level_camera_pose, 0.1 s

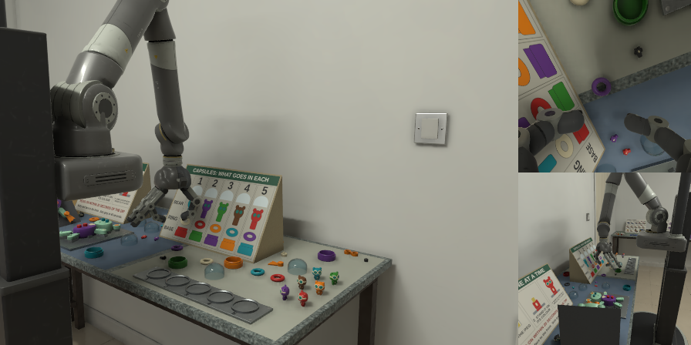R -267 347 1280, -1 100 0, -88 -1 -47, 47, tips 0 -37 158, 30 125 157, 0 34 160, -30 125 157. Base. Camera 441, 0 15 99, 100 -1 0
R433587570499600500412499453047t500500500i500500500m500500500r500500500 B500500500

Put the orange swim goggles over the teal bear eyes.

R445586564500600500411500454047t500501500
